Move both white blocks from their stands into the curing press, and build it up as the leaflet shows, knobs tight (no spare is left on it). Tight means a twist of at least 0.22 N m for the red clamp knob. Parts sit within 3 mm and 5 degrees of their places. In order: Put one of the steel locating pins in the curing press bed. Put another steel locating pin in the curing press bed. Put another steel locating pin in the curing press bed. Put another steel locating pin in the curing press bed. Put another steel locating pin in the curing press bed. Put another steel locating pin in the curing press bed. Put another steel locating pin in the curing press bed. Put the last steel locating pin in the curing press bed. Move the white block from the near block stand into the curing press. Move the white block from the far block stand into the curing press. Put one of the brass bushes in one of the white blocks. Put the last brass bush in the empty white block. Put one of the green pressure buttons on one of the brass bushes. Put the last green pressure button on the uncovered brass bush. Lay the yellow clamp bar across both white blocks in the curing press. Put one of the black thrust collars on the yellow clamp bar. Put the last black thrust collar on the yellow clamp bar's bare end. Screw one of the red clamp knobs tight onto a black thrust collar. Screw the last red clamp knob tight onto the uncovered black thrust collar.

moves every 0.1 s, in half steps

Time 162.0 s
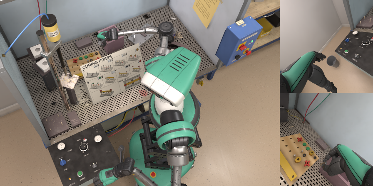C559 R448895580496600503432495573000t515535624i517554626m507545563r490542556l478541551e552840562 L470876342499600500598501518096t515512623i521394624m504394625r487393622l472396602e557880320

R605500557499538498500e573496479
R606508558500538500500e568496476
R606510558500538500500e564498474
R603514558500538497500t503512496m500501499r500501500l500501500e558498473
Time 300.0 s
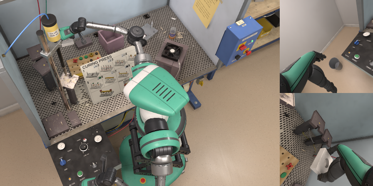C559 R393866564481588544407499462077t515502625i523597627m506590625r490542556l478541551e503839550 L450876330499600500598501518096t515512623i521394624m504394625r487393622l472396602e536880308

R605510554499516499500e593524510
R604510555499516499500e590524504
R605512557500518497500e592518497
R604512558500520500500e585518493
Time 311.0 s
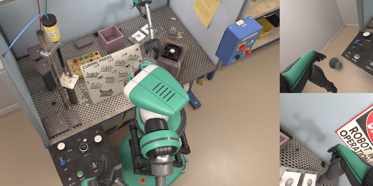C559 R506879651508599513451493587071t515488623i515604624m506544574r490540566l479539560e531860547 L450876330499600500598501518096t515512623i521394624m504394625r487393622l472396602e536880308

R376392498521508505500e493458510
R345404481521504507500e488452514
R317428458518500510500e487450513
R300466432513496510500e486450511
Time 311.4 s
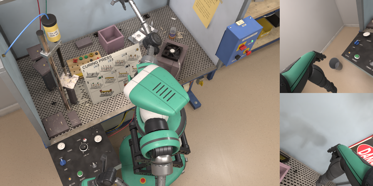C559 R471859646504596528455477586071t515488623i515604624m506544574r490540566l479539560e529851550 L450876330499600500598501518096t515512623i521394624m504394625r487393622l472396602e537880308

R296512408504492510500e474454508
R306554387494490511500e470460507
R331594375486490508500e470464504
R365624367480492505500e467472504
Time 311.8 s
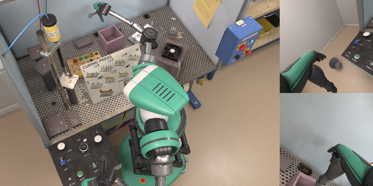C559 R434873623498597524450478584071t515488623i515604624m506544574r490540566l479539560e524842551 L450876330499600500598501518096t515512623i521394624m504394625r487393622l472396602e536880308

R400638366475496502500e470476501
R438642373472500500500e473488501
R466630388473502498500e476494501
R486606411477504497500e483496500
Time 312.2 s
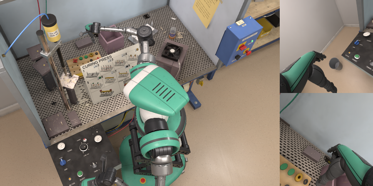C559 R422900598498600506450494587071t515488623i515604624m506544574r490540566l479539560e518839552 L450876330499600500598501518096t515512623i521394624m504394625r487393622l472396602e536880308

R498580435483504497500e486496500
R502546462489502497500e489496500
R502516484
hold
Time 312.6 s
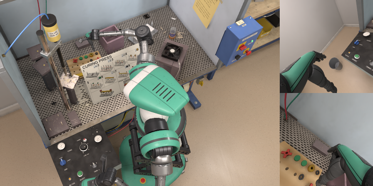C559 R422909590500600500452500587071t515488623i515604624m506544574r490540566l479539560e515838552 L450876330499600500598501518096t515512623i521394624m504394625r487393622l472396602e536880308

R500498500
hold
hold
R500508497500514500500t500505501i500495501
R500518492500528500500t500511501i500489501
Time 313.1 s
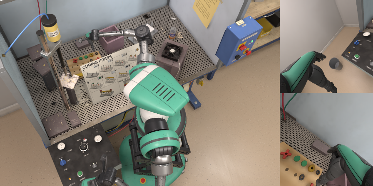C559 R422910590500600499457500590065t515491624i515599626m506544574r490540566l479539560e515838552 L450876330499600500598501518096t515512623i521394624m504394625r487393622l472396602e536880308

R499530487500536500500t500512501i500489500
R497536489501536501500t500513500i500493499
R496542487500536500500t500512500i500492499
R499546487501536499500t500513500i500488500
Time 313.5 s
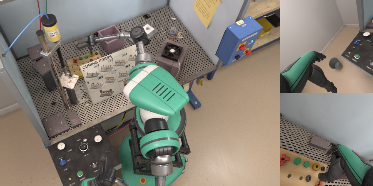C559 R422917588499600500478500598046t515505624i515589625m506544574r490540566l479539560e508840551 L450876330499600500598501518096t515512623i521394624m504394625r487393622l472396602e536880308

R499544487500534500500t500513500i500488500
R499542490500530500500t500503500i500497500
R499534493500522500500t501511499i501489499m500500498r500500498l500501498
R499526496501514499500t500501500i500496500m499500500r499500500l500501500
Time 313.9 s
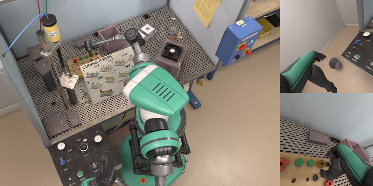C559 R421925586500600500499500600029t515516624i515577625m506544574r490540566l479539559e500842550 L450876330499600500598501518096t515512623i521394624m504394625r487393622l472396602e536880308

R500514497500506500500t500502500r500500501l500500501
Rt500507499i500493499m500499500r500501500l500499500
Rt500501500i500501500m501500500r501500500l500499500
Rt500499500r500499500
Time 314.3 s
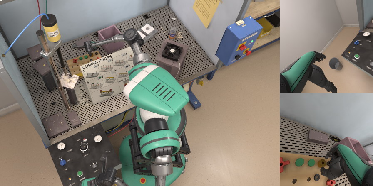C559 R421927585500600500502500600019t515523624i515570625m506543574r490541566l479539559e499843549 L450876330499600500598501518096t515512623i521394624m504394625r487393622l472396602e536880308

Rr500499500
hold
Rr500501500
R500504503
R500512503500502500500
R500518503
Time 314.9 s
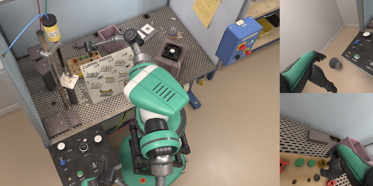C559 R421928586500600500502500600025t515519624i515575625m507544574r490540566l478539559e498843549 L450876330499600500598501518096t515512623i521394624m504394625r487393622l472396602e536880308

R500520500
R500516500
R499510499
R500506500
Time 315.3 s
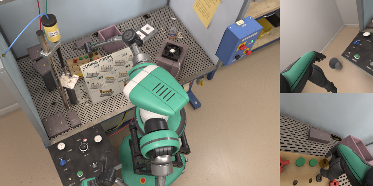C559 R421931586500600500502500600025t515519624i515575625m507544574r490540566l478539559e497844549 L450876330499600500598501518096t515512623i521394624m504394625r487393622l472396602e536880308

hold
hold
hold
Rt500504500i500496500
hold
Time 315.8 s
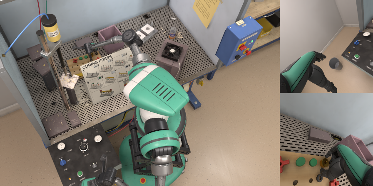C559 R421932586500600500502500600024t515520624i515574625m507544574r490540566l478539559e496844549 L450876330499600500598501518096t515512623i521394624m504394625r487393622l472396602e536880308

Rt500504500i500496500
Rt500503500i500496500m499500500
Rt500503500i500496500
Rt500503500i500496500
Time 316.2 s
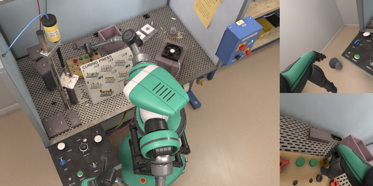C559 R421932586500600500502500600016t515525624i516568625m506543574r490540566l478539559e496844549 L450876330499600500598501518096t515512623i521394624m504394625r487393622l472396602e536880308

Rt500503500i500496500
Rt500501500i500498500
Rt500507499i500492498m500500499r500500498l500501499
Rt501513497i502487496m500500497r500500497l501500497
R500498500t501515496i502485495l501501497
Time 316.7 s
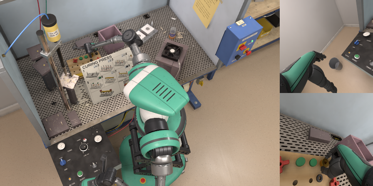C559 R421932586500600500502500600014t515526624i516566625m506543572r490540564l479539557e497844549 L450876330499600500598501518096t515512623i521394624m504394625r487393622l472396602e536880308

R500496500t501516496i502485496m500500497r500500497
R500492500m500500497r500500497l501501498
R500488500m500500497l500500498
R500474500m500500497r500500497l500500498
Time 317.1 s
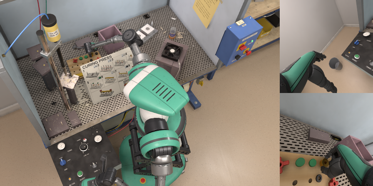C559 R421931586500600500502500600013t515527624i515566625m506544569r490540561l479540555e497844549 L450876330499600500598501518096t515512623i521394624m504394625r487393622l472396602e536880308

R503456500
R506432503m500500497r500501497l500501498
R508410509
R515398516499502499500m500500497r499501498l500501498
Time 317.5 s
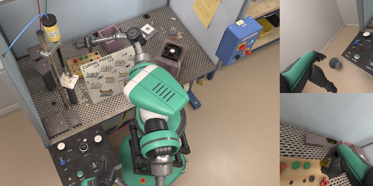C559 R422919587500600500502500600013t515527624i515566625m506544565r491541558l479541553e502841550 L450876330499600500598501518096t515512623i521394624m504394625r487393622l472396602e536880308

R525396526499504499500
R538402536500504500500e549492508
R549410547500506500500m500501499r500501499l500501499
R561426557500506500500
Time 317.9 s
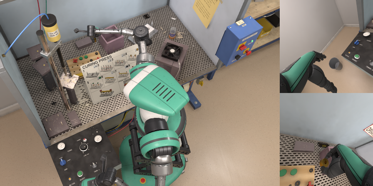C559 R431897595500600499506501600013t515527624i515566625m506544563r490542556l478542551e512839551 L450876330499600500598501518096t515512623i521394624m504394625r487393622l472396602e536880308

R573442566500508500500
R578460572500508500500
R582474576500510500500
R585490576501510499500e540500498
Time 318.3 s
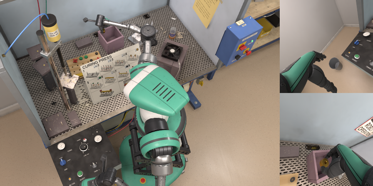C559 R447889610500600499512501599014t515527624i515566625m506545563r490542556l478542551e522837551 L450876330499600500598501518096t515512623i521394624m504394625r487393622l472396602e536880308

R587500575501510499500e538502496
R588508573500508500500e537500495
R588514573500508500500e531500495
R588520570500510500500e526504495
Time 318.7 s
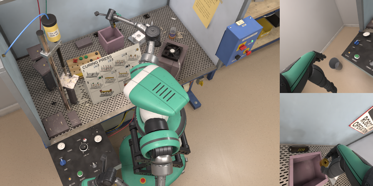C559 R464892625500600499518501598014t515527624i515566625m506545563r490542556l478542551e529837551 L450876330499600500598501518096t515512623i521394624m504394625r487393622l472396602e536880308

R585526568501510501500
R590532566503510500500
R588534565501508499500
R588536562500508500500
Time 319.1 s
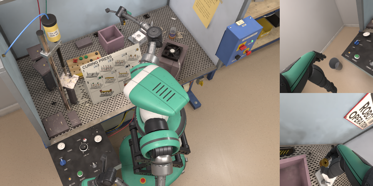C559 R482899638500600499524501597014t515527624i515566625m506545563r490542556l478542551e532839550 L450876330499600500598501518096t515512623i521394624m504394625r487393622l472396602e536880308

R588540559500508500500
R590544555503508500500
R591546551503508500500
R591548548501510499500
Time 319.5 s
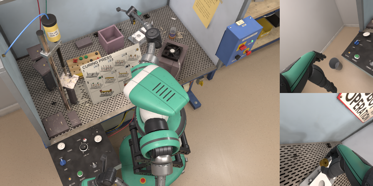C559 R498907648500600500529500596014t515527624i515566625m506545563r490542556l478542551e531842550 L450876330499600500598501518096t515512623i521394624m504394625r487393622l472396602e536880308

R593550541500510500500
R590550529500508500500
R589548517501506499500
R575538502501504499500
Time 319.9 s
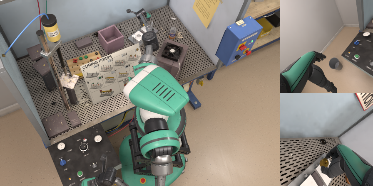C559 R516917655500600499534501594014t515527624i515566625m506545563r490542556l478542551e526850550 L450876330499600500598501518096t515512623i521394624m504394625r487393622l472396602e536880308

R558528491501504499500
R541516482
R526508481
R517502483
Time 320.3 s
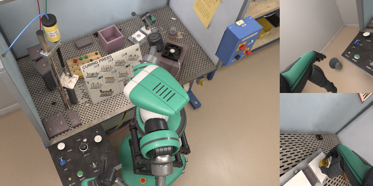C559 R526922652500600500536500593014t515527624i515566625m506545563r490542556l478542551e535850549 L450876330499600500598501518096t515512623i521394624m504394625r487393622l472396602e536880308

R507500490
hold
hold
hold
R494500500
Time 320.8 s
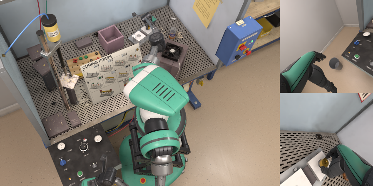C559 R527922651500600500536500593014t515527624i515566625m506545563r490542556l478542551e537849548 L450876330499600500598501518096t515512623i521394624m504394625r487393622l472396602e536880308

R493504501
R494506500
R500506500
R503506500
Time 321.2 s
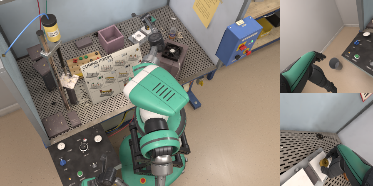C559 R526923651500600500536500593014t515527624i515566625m506545563r490542556l478542551e536850548 L450876330499600500598501518096t515512623i521394624m504394625r487393622l472396602e536880308

R503506500
R503506500
R503506500
hold
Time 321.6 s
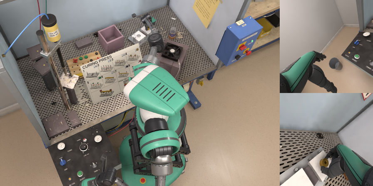C559 R527924651500600500536500593014t515527624i515566625m506545563r490542556l478542551e536851548 L450876330499600500598501518096t515512623i521394624m504394625r487393622l472396602e536880308

hold
hold
R499502499
R497504500t500511497i502488497r500501500
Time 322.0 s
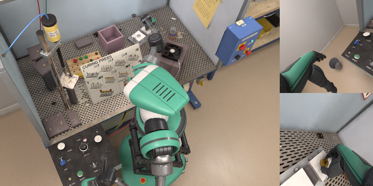C559 R526925651500600500536500593014t515527624i515566625m506545563r490542556l478542551e535851548 L450876330499600500598501518096t515512623i521394624m504394625r487393622l472396602e536880308

R499504501t500504499i501496499r500501500
Rt500499500i500501500r500499500
Rt500499500i500502500r500499500
Rt501498500i500502500
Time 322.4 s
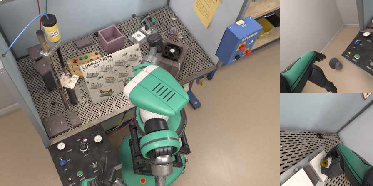C559 R526925651500600500536500593016t515525624i515568625m506545563r490542556l478542551e535852548 L450876330499600500598501518096t515512623i521394624m504394625r487393622l472396602e536880308

Rt500498500i500503500
Rt500494500i499506500m500500502r500500501l500499501
Rt500493500i500507500m500499506r500498503
Rt500493500i500507500r500499506l501498505
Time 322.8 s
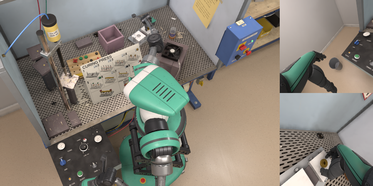C559 R526925651500600500536500593024t515520624i515573625m506544567r490541558l478541552e535852548 L450876330499600500598501518096t515512623i521394624m504394625r487393622l472396602e536880308

Rt500495500i500505500m500500506l501499503
R500500500m500500506r500500503l501499506
R500492500r500500502
R500480497t500505500i500497500r500500503
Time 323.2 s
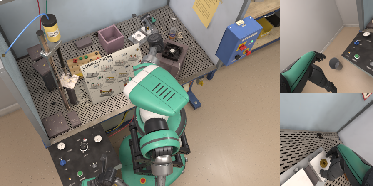C559 R526924651500600500536500593029t515517624i515577625m506543573r490540563l479539558e535852548 L450876330499600500598501518096t515512623i521394624m504394625r487393622l472396602e536880308

R502462490500502500500t501513499i501489499m500500498r500500501l500500499
R502450476500504500500t501518497i501484497m500500497r500500497l500500497
R488440453500506500500t500497500i500502500m500500501r500500502l500500501
R468436433500510500500r500500502l500500502
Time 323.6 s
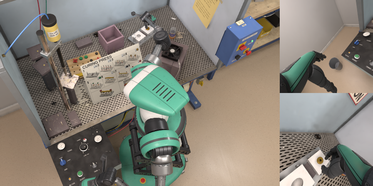C559 R526916647501600500538500592010t516530623i516566624m506543571r490540563l479539557e544843546 L450876330499600500598501518096t515512623i521394624m504394625r487393622l472396602e536880308

R447444417500514500500i499509502
R433460411500516500500r500500501l500500501
R425476408499518501500
R421486410499518501500e504482496
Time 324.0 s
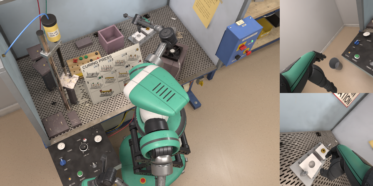C559 R512906627501600501549499587025t515519624i515575626m506543574r490540566l478539559e552832542 L450876330499600500598501518096t515512623i521394624m504394625r487393622l472396602e536880308

R418492413499518501500e494494503
R415498413497518500500
R413502414497518500500
R411506414497518500500
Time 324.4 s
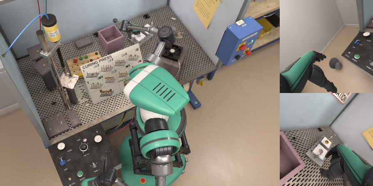C559 R497906612501600501559499581025t515519624i515575626m506543574r490540566l478539559e549830544 L450876330499600500598501518096t515512623i521394624m504394625r487393622l472396602e537880308

R412510415499518501500
R411512417499518501500
R411516417497518500500
R409518418497518500500
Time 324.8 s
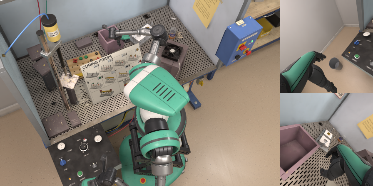C559 R480908595500600501568499573025t515519624i515575626m506543574r490540566l478539559e539832548 L450876330499600500598501518096t515512623i521394624m504394625r487393622l472396602e537880308

R408520422499518501500e425528520
R409520424499518501500e413530517
R408522425497518500500e411528512
R409526427497518500500
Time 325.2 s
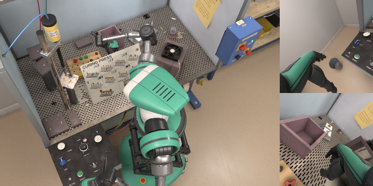C559 R459913577500600500578500563025t515519624i515575626m506543574r490540566l478539559e522837551 L450876330499600500598501518096t515512623i521394624m504394625r487393622l472396602e536880308

R409532429500518500500
R408532434500518500500
R412536441500516500500
R419538451499514501500
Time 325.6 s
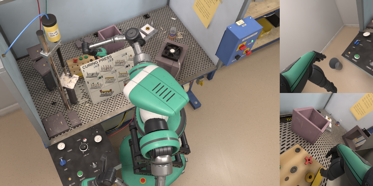C559 R443919565501600500584500554025t515519624i515575626m506543574r490540566l478539559e501842550 L450876330499600500598501518096t515512623i521394624m504394625r487393622l472396602e536880308

R434536467499510501500
R448532481499506501500
R466526494501504501500
R479520501501502501500
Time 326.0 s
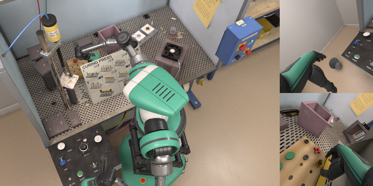C559 R431926561500600500587500548025t515519624i515575626m506543574r490540566l478539559e487846545 L450876330499600500598501518096t515512623i521394624m504394625r487393622l472396602e536880308

R490512504
R494506503
hold
hold
hold
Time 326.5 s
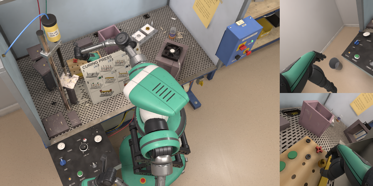C559 R430927561500600500587500549025t515519624i515575626m506543574r490540566l478539559e486847544 L450876330499600500598501518096t515512623i521394624m504394625r487393622l472396602e536880308

R503506500
R504514501
R504518501
R501518501
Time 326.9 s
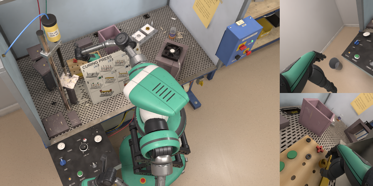C559 R431930561500600500587500548025t515519624i515575626m506543574r490540566l478539559e485847544 L450876330499600500598501518096t515512623i521394624m504394625r487393622l472396602e536880308

R500514500
R500508500
hold
hold
Rt500503501i500497500
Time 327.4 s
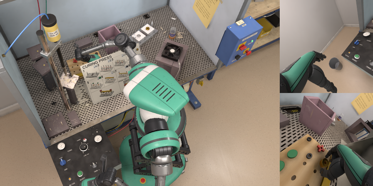C559 R431932561500600500587500549025t515519624i515575626m506543574r490540566l478539559e485848544 L450876330499600500598501518096t515512623i521394624m504394625r487393622l472396602e536880308

Rt500505501i500494500
R500500500t500505500
Rt500506500i500494500
Rt500506500i500494500
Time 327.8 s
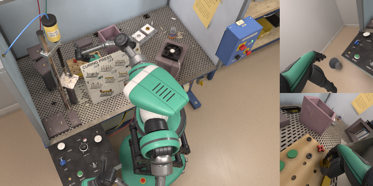C559 R431932561500600500587500549018t515524625i515570626m506543574r490540566l478539559e485848544 L450876330499600500598501518096t515512623i521394624m504394625r487393622l472396602e536880308

Ri500494500
Rt500503499i500495499
Rt500509497i501490497m500500498r500500498l501500498
Rt501515495i502485495m500500497r500500497
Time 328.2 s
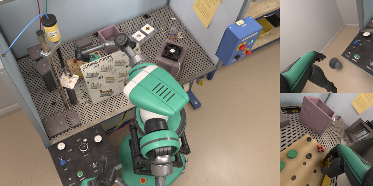C559 R431932561500600500587500549014t515526625i515567626m506543573r490540565l479539559e485848544 L450876330499600500598501518096t515512623i521394624m504394625r487393622l472396602e536880308

Rt501517495i502485495m500500497l501500497
Ri502484495m500500497r500500497
R501496499m500500497r500500497l500500498
R501494499m500500497l500500498
